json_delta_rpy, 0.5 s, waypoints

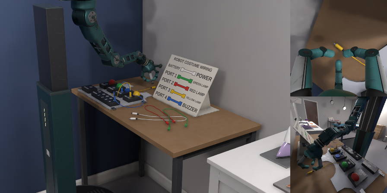R 645 211 49, 30 4 -95, -95 -10 -30, 25, tips 0 -21 136, 18 10 136, -18 10 137. Base. Camera -753 -1921 825, 50 80 -33, 85 -53 0

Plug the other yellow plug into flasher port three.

{"arm": {"position": {"x": 16.8, "y": 0.7, "z": -47.8}, "rotation": {"roll": -0.5, "pitch": -0.5, "yaw": 1.9}, "index": {"index_x": -0.3, "index_y": 0.1, "index_z": -0.1}, "middle": {"middle_x": -0.2, "middle_y": -0.1, "middle_z": -0.1}}, "base": {"forward": -0.2, "left": 0.0, "turn_left": 0.0}}
